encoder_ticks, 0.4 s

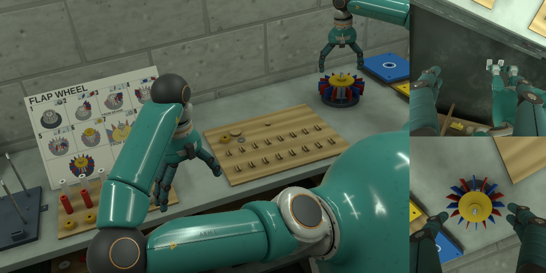R joints 137 91 -98 79 -73 98 153, 533 -454 139, 0 -2 -100, 75 67 -2, 107, tips 0 -63 146, 12 61 147, -12 61 147. L joints 149 109 -79 127 -51 111 -32, 311 318 208, 0 0 -100, 0 -100 0, 126, tips 0 75 145, 12 -74 147, -12 -74 147. Torso joints 366. Base. Camera -270 594 777, 71 -41 -57, -57 -81 -13
3606,3087,929,2942,1216,3167,3788,107,0,-63,146,12,61,147,-12,61,147,3748,3286,1155,3498,1472,3315,1680,126,0,75,145,12,-74,147,-12,-74,147,366,0,0,2048

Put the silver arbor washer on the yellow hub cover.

3594,3033,977,3016,1230,3153,3468,80,0,-52,145,12,43,145,-12,43,145,3749,3286,1155,3498,1472,3316,1680,126,0,75,145,12,-74,147,-12,-74,147,366,0,0,2048
